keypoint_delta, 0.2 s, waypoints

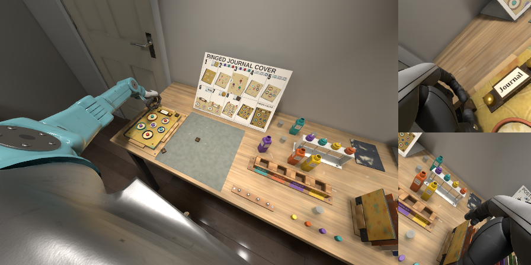R 446 369 40, 0 100 0, 56 0 83, 96, tips 15 -12 123, 21 106 124, 4 106 125. L -251 577 654, 0 100 0, -44 0 -90, 7, tips 18 -31 107, 20 -61 109, 6 -45 63. Base. Head 34 51. Camera 599, 0 78 63, 100 0 0

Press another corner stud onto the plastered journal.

R500500500500501500500501500 L501503500503499506497499494t501496498i500505498m500500500 B500500500
